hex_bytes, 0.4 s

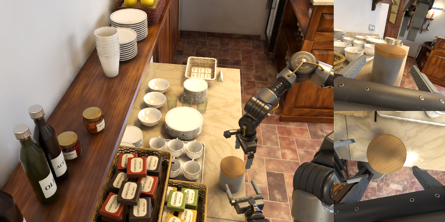R 332 1061 950, 0 100 0, -20 0 98, 110. L 313 1135 847, -20 0 98, 98 0 20, 110. Camera 1255, 0 64 77, 100 0 0

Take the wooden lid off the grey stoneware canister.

7F680D8F88008008010006F481A98B7FF800800000
